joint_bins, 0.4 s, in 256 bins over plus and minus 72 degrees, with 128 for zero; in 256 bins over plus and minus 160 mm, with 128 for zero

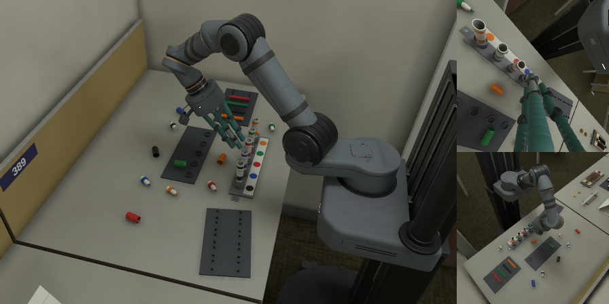R joints -10 31 40 92 -42 100 43, 423 -112 878, -59 2 -81, -81 -1 59, 27. Torso joints 672. Base. Camera 223 851 1705, 17 -73 -66, -97 -26 3

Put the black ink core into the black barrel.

136 154 115 134 156 96 93 47 129 128 128 128
